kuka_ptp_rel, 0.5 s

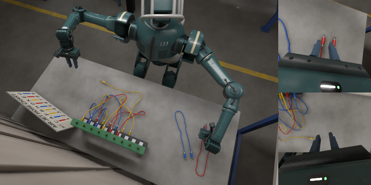R joints 123 97 -99 119 -86 94 13, 361 -433 1033, 32 6 -95, 17 -99 0, 28. L joints 83 57 -103 64 -81 110 -172, 390 467 846, -62 0 -79, -2 100 1, 28. Torso joints 352. Base. Camera 742 191 1935, -36 -18 -91, -37 93 -3

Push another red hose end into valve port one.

L: PTP_REL {A1 -1.15, A2 1.59, A3 0.12, A4 2.65, A5 0.15, A6 -2.08, A7 1.46}
